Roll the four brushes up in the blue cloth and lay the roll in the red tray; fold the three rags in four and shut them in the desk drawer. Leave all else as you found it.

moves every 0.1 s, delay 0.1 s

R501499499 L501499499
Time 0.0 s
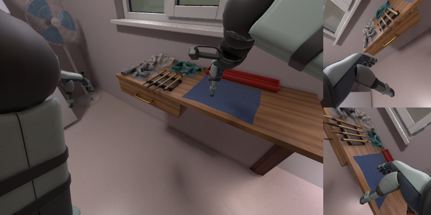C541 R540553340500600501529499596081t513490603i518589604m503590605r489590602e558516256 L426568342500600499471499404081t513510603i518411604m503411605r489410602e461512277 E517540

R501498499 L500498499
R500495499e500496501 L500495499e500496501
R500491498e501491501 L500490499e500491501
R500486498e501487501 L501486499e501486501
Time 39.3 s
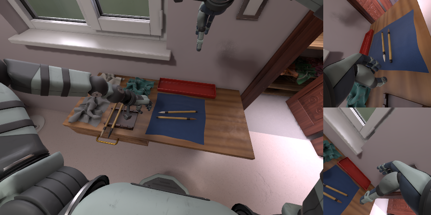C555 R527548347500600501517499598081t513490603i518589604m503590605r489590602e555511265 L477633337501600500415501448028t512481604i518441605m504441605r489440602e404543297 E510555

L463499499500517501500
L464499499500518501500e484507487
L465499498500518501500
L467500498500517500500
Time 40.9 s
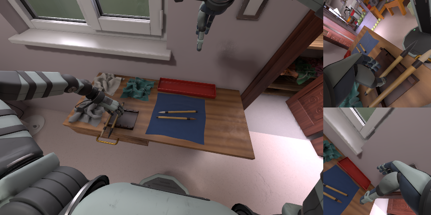C555 R527548347500600501517499598081t513490603i518589604m503590605r489590602e555511265 L438642336500600500402500517028t512481604i518441605m504441605r489440602e396548292 E510555

L502510500501500500500
L502508500
L501505499
hold
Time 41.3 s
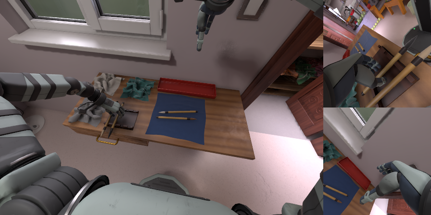C555 R527548347500600501517499598081t513490603i518589604m503590605r489590602e555511265 L438646336500600500402500517028t512481604i518441605m504441605r489440602e397550294 E510555

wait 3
L501499499
hold
L502499498
hold
hold
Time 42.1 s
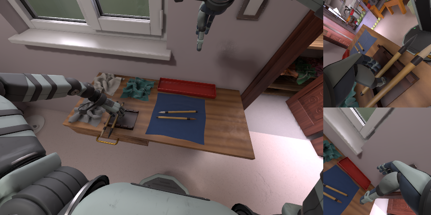C555 R527548347500600501517499598081t513490603i518589604m503590605r489590602e555511265 L438647336500600501402500517028t512481604i518441605m504441605r489440602e397550294 E510555

hold
Lt500497500i500503500m500503500r500504500
Lt500493500i500506500m500507500r500506500
Lt500491500i500509500m500507500r500506500
Lt500496500i500504500r500506500
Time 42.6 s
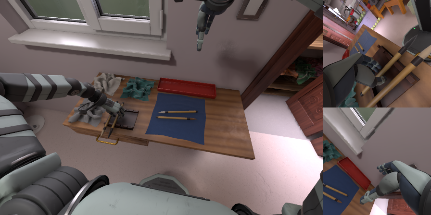C555 R527548347500600501517499598081t513490603i518589604m503590605r489590602e555511265 L438647336500600501402500517022t512478604i518444605m504444605r489444603e397550294 E510555

Lt500497500i500504500m500504500r500505500
Lt501500500i500501500m499500500
Lt501493498i499504499m500502499
Lt500498500i500502500m500502500
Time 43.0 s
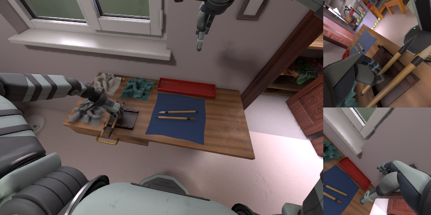C555 R527548347500600501517499598081t513490603i518589604m503590605r489590602e555511265 L438647336500600501402500517011t513473604i518449605m503449605r489450603e397550294 E510555

Lt500497500m500501500r500502500
Lt501491497i500506498m500502499r500504499
L500499499t502483494i499510496m500504498
Lt502483493i499510496r501504498
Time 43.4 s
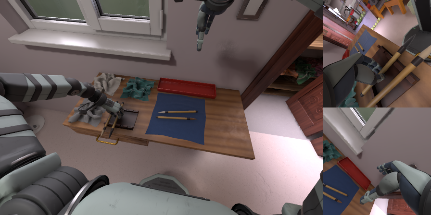C555 R527548347500600501517499598081t513490603i518589604m503590605r489590602e555511265 L439647336500600501402500517009t513471604i518450605m503450605r489451603e397550294 E510555

Lt502483493i499511496m500505498
hold
Lr500503499
Lr500502499
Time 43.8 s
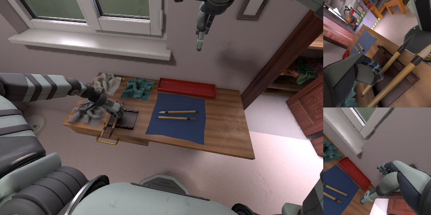C555 R527548347500600501517499598081t513490603i518589604m503590605r489590602e555511265 L438647336500600501402500517007t513470604i518451605m503451604r490452602e397550294 E510555

hold
L501491499t501485494i500510496
L501477499500499500500t501486495
L505471499500496500500r500501500
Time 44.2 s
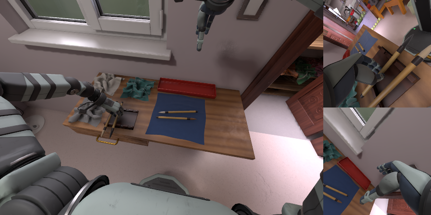C555 R527548347500600501517499598081t513490603i518589604m503590605r489590602e555511265 L438644336500600500402500517007t513470604i518451605m503451604r489452602e397549293 E510555

L512475498500491500500t500487496i499509497m501504499
L522482497500486500500m501503499e492499490
L533485497500484499500i499508497
L539488497500484499500t500489496i499507497
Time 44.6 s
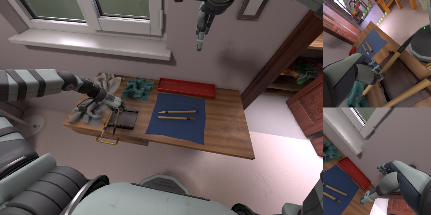C555 R527548347500600501517499598081t513490603i518589604m503590605r489590602e555511265 L445635336500600500400500502007t513471604i518451605m504451605r489452602e394545288 E510555

L540492497500484500500t500491497i499506498m500502499
L538495496500484500500t500492497i499505498
L533497496500484500500i500506498
L529499497500484499500t500491497i500507498
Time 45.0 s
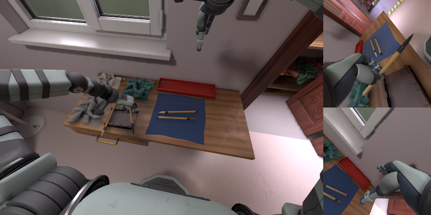C555 R527548347500600501517499598081t513490603i518589604m503590605r489590602e555511265 L461632335500600500402500479008t513471604i517451605m504451605r489452602e395544289 E510555

L527500497500484499500t501487496i500509497m500503499
L527500497500484500500t501485494m500504498
L527500496501484500500t501486495
L526500497501484500500
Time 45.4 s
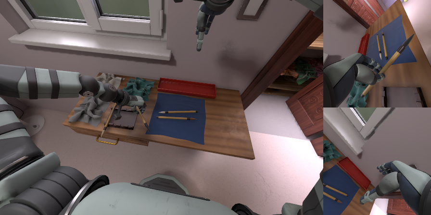C555 R527548347500600501517499598081t513490603i518589604m503590605r489590602e555511265 L471632334500600500409500459007t513470604i518451605m504451605r489452602e401543294 E510555

L525501497500484500500t500488496
L525501497500484500500
L525501497500484500500i499508497m500503499e530495516
L525501497501484500500t500489496
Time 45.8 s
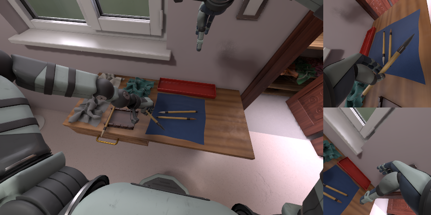C555 R527548347500600501517499598081t513490603i518589604m503590605r489590602e555511265 L483633333500600500423500436007t513471604i518451605m504451605r489452602e411539300 E510555

L524502497501484500500
L524502497500484499500i500507497
L524502497500484499500
L524502496500484500500
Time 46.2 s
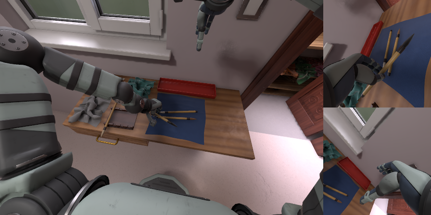C555 R527548347500600501517499598081t513490603i518589604m503590605r489590602e554511265 L493634332500600500440500420007t513471604i518451605m503451605r489452602e426536306 E510555

L524503496500484500500t501486495i499509497
L524503496500483500500t501485494m500504498
L524504496500483500500i499510496
L523506496500484500500m500505498
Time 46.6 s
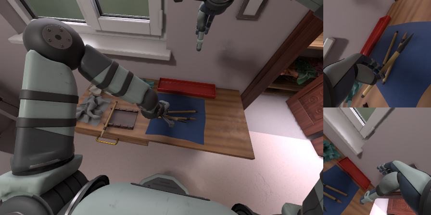C555 R527548347500600501517499598081t513490603i518589604m503590605r489590602e554511265 L501636331500600500458500409007t513470604i517451605m503451605r489452602e448534307 E510555

L523510496501485499500
L523516496501486499500
L523524496500487500500t501484494i500511496
L517522496500490500500
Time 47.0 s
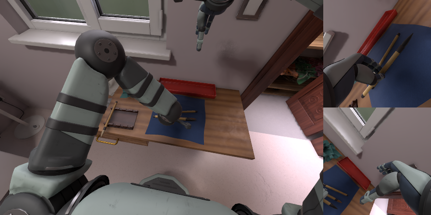C555 R527548347500600501517499598081t513490603i518589604m503590605r489590602e554511265 L513642330500600500482500402007t513470604i517451605m503451605r489452602e468538306 E510555

L508511497
hold
Lt501486495i499509497
hold
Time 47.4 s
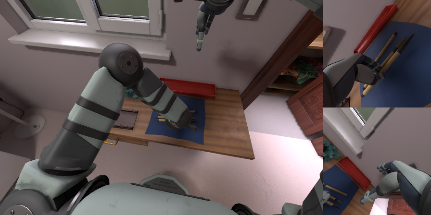C555 R527548347500600501517499598081t513490603i518589604m503590605r489590602e554511265 L516646329500600500489500401007t513470604i518451605m503451605r489452602e476544306 E510555

Lt500487496m501504498
hold
L499500500t500488496i499508497
Lt500489496m500503498
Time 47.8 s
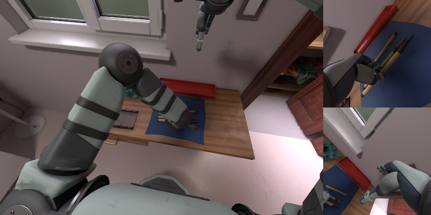C555 R527548347500600501517499598081t513490603i518589604m503590605r489590602e554511265 L516646329500600500488500401007t513471604i518451605m504451605r489452602e476544306 E510555

L499499500t500490497i500507498m500503499
Li500506498r500500501
Lt500489497i500507498
L499500499t500490497i500506498m500503499r500501500
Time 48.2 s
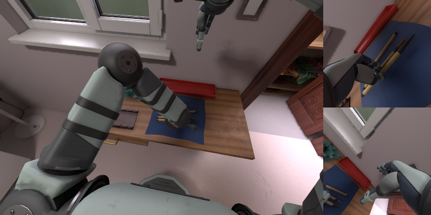C555 R527548347500600501517499598081t513490603i518589604m503590605r489590602e554511265 L516646329500600500488500401007t512471604i518451605m504451605r489452603e476544306 E510555

L499502499t500492497r500502499
L499505499t500494498i500505498m500502499
L500507499500501500500t500495498i499504498r500501500
L499507499
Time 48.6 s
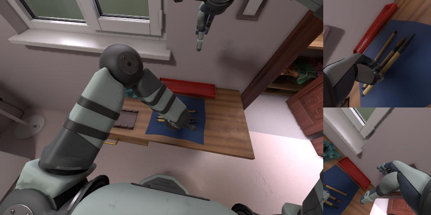C555 R527548347500600501517499598081t513490603i518589604m503590605r489590602e554511265 L515648329500600500488500401008t512472604i518451605m504451605r489453603e476545306 E510555

L499506499500501500500t501490497i499505498
L499505499t501486496i500507498m500503499r500502499
L500503499t502481493i500510496m500505498r500503499
hold
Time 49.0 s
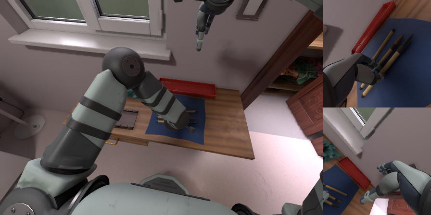C555 R527548347500600501517499598081t513490603i518589604m503590605r489590602e554511265 L515650329500600500487500401007t513471604i518451605m504452605r489453603e477547307 E510555

Lt501484494i499510496m500504498r501502500
Lt501486495i499509497
Lt500488496i499507498m500503499
L500499499500500500500t500489496i500507498m500502499
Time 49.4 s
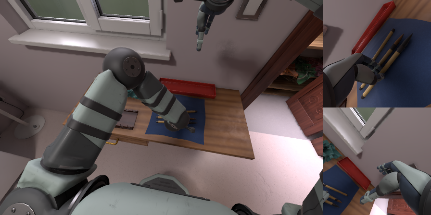C555 R527548347500600501517499598081t513490603i518589604m503590605r489590602e554511266 L515651330500600500487500401007t513471604i518451605m503452604r490454603e477547307 E510555

hold
hold
L499500499
Lt500490497i499506498
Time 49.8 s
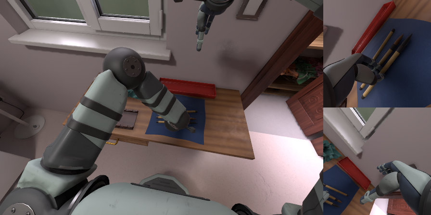C555 R527548347500600501517499598081t513490603i518589604m503590605r489590602e554511265 L515650329499600501487500401007t513471604i518451605m503452604r490454603e477547307 E510555

Lt500496499i500503499m500501500r500501500
Lt500501500i500499500m500499500r500499500
hold
Li500499500m500499500
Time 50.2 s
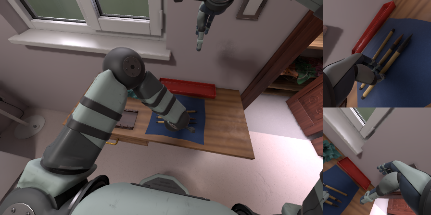C555 R527548347500600501517499598081t513490603i518589604m503590605r489590602e554511265 L515650329500600501487500401009t513473604i518450606m503452605r490453603e477547307 E510555

Lt500501500i500499500m500498500r500498500
Lt500502500i500498500m500497500r500497500
Lt500503500i500497500m500495500r500497500
Lt500501500
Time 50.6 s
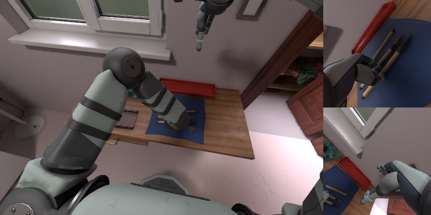C555 R527548347500600501517499598081t513490603i518589604m503590605r489590602e554511265 L515650329500600501487500401012t513474604i518449606m503450604r490451603e477547307 E510555

Lm500496501
hold
hold
hold
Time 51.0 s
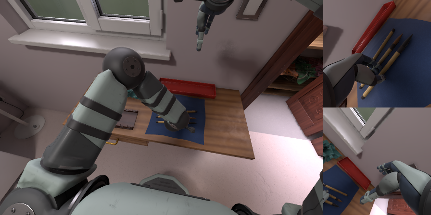C555 R527548347500600501517499598081t513490603i518589604m503590605r489590602e554511265 L515650329500600501487501401016t513475604i518446606m503446605r490450603e477547307 E510555

L500485500499501499500
L499471500499503499500t500501500i500499500r500498500
L495471500499508500500t500505500i500495500m500496500r500492499
L490480500500514500500t500506500i500494500m500495500r500492499
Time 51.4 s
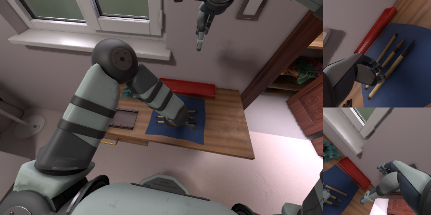C555 R527548347500600501517499598081t513490603i518589604m503590605r489590602e554511265 L515645330500600500485500401017t513475604i518446606m503445605r490449603e474542306 E510555

L482486501500516500500r500493499
L476488502500517500500
L471490503499517500500r500498500
L467491503499517500500
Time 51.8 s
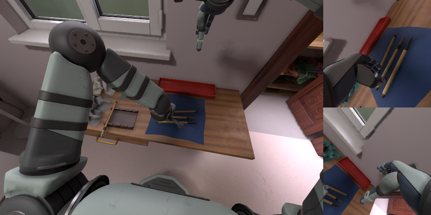C555 R527548347500600501517499598081t513490603i518589604m503590605r489590602e554511265 L507637330500600499460500408028t513481604i518440606m503441605r490440602e458535307 E510555

L464493502500517500500e435503500
L464495502500517500500e435508496
L465497502500517501500e439510491
L466497502500518501500e444512487
